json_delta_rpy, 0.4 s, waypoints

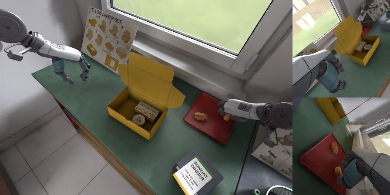R 948 -334 817, 42 -21 -88, 43 90 -1, 20, tips 21 39 153, 30 80 154, 6 77 154. L 841 356 944, 0 0 -100, -73 68 0, 30, tips 21 -33 153, 30 -83 155, 6 -83 155. Base. Camera 487 -17 1347, 64 12 -76, 26 -97 6

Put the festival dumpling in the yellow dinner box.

{"right": {"position": {"x": -30.0, "y": 27.3, "z": 61.7}, "rotation": {"roll": 0.1, "pitch": 0.1, "yaw": 0.1}, "grip": 0.01, "thumb": {"thumb_x": 1.7, "thumb_y": 9.6, "thumb_z": -2.5}, "index": {"index_x": 0.0, "index_y": -8.0, "index_z": -1.9}, "middle": {"middle_x": 0.0, "middle_y": -3.7, "middle_z": -1.0}}, "left": {"position": {"x": 0.0, "y": 0.2, "z": 0.1}, "rotation": {"roll": -0.1, "pitch": -0.1, "yaw": 0.1}, "thumb": {"thumb_x": 0.0, "thumb_y": -0.1, "thumb_z": 0.0}, "index": {"index_x": 0.0, "index_y": -0.4, "index_z": 0.0}, "middle": {"middle_x": 0.0, "middle_y": -0.1, "middle_z": 0.0}}, "base": {"forward": 0.0, "left": 0.1, "turn_left": 0.0}}
